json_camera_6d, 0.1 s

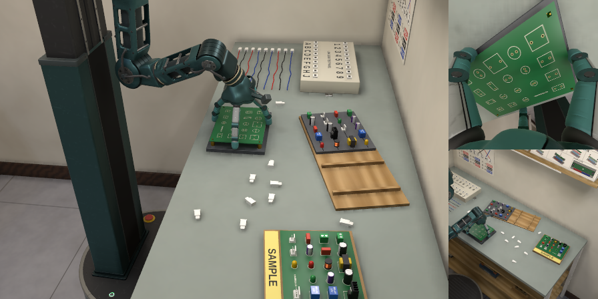R 43 -60 1340, 4 83 55, -94 22 -27, 148, tips 0 -89 149, 73 42 151, -78 45 148. Base. Camera 715, -4 -84 -55
{"arm": {"position": [0.043, -0.060, 1.340], "rotation": [0.348, 0.508, -0.788, -0.937, 0.220, -0.272], "gripper": 0.148, "thumb": [0.000, -0.089, 0.149], "index": [0.073, 0.042, 0.151], "middle": [-0.078, 0.045, 0.148]}, "base": [0.000, 0.000, 0.000]}

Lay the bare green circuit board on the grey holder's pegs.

{"arm": {"position": [0.043, -0.059, 1.341], "rotation": [0.349, 0.508, -0.787, -0.936, 0.221, -0.272], "gripper": 0.148, "thumb": [0.000, -0.088, 0.149], "index": [0.074, 0.041, 0.151], "middle": [-0.077, 0.044, 0.148]}, "base": [0.000, 0.000, 0.000]}
